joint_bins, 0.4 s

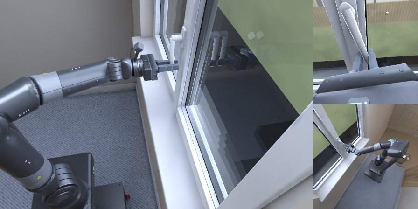R joints -22 -11 18 120 -107 43 107, 533 230 1324, 100 -3 -1, -2 -98 20, 18. Camera 337 -356 1841, 14 62 -77, 98 -19 3

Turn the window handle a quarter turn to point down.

123 135 132 123 131 136 168 1
